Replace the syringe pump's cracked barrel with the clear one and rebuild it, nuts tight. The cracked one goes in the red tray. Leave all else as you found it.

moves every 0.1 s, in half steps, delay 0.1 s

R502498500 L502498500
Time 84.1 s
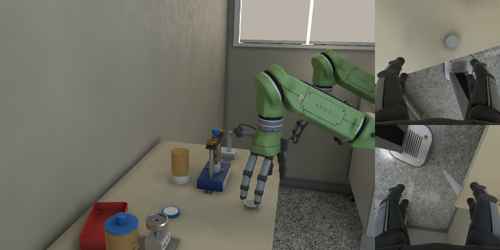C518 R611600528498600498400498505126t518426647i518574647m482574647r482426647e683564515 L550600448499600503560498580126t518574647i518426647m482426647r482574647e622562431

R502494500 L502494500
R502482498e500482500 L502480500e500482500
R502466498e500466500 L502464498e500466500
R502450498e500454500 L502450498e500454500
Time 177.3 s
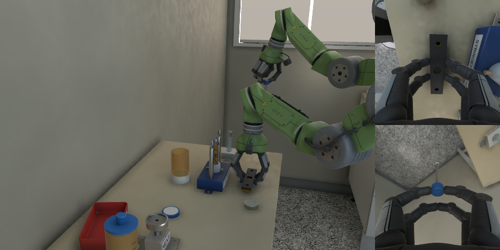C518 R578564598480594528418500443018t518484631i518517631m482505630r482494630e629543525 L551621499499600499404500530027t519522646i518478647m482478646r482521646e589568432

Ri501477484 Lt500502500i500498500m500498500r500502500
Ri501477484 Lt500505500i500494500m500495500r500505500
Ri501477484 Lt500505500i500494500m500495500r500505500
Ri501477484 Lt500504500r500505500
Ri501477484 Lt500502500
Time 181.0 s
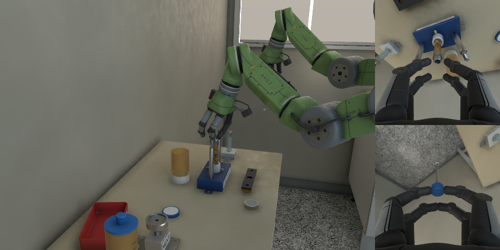C518 R578564598480594528418500443018t518484631i518517631m482505630r482494630e629543525 L520589507472594520442500419024t519520647i518480646m482480647r482520647e581558436

Ri501477484
Ri501477484
Ri501477484 Lt500494500i500505500m500505500r500495500
Ri501477484
Ri501477484 Lt500494500i500505500m500505500r500495500
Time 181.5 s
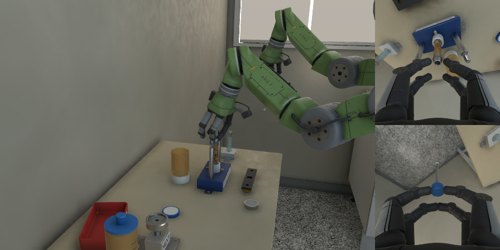C518 R578564598480594528418500443018t518484631i518517631m482505630r482494630e629543525 L521589507472594520442500419019t519517647i518482647m482482647r482518647e581558436

Ri501477484 Lt500494500i500505500m500505500r500494500
Ri501477484 Lt500499500i500501500m500505500r500495500
Ri501477484 Lm500505500r500494500
Ri501477484 Li500500499m500505500r500494500
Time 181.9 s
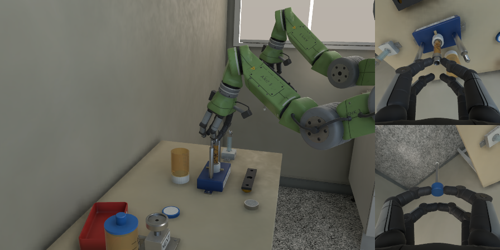C518 R578564598480594528418500443018t518484631i518517631m482505630r482494630e629543525 L521589507472594520442500419013t519513647i518484647m482488647r482512647e581558436

Ri501477484 Lm500505500r500494500
Ri501477484 Lm500505500r500494500
Ri501477484 Lt500497499i500502499m500501499r500498499
Ri501477484 Lt500494498i500507498m500506497r500494497
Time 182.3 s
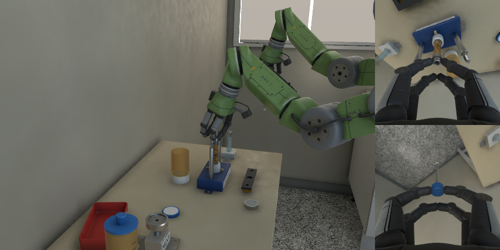C518 R578564598480594528418500443018t518484631i518517631m482505630r482494630e629543525 L521589507472594520442500419014t519514647i518484646m482492647r482507647e581558436

Ri501477484 Li500506498m500505497r500495497
Ri501477484 L501494496
Ri501477484 L501484496
Ri501477484 L500472498r500496498e492494507
Ri501477484 L500462498e490490510
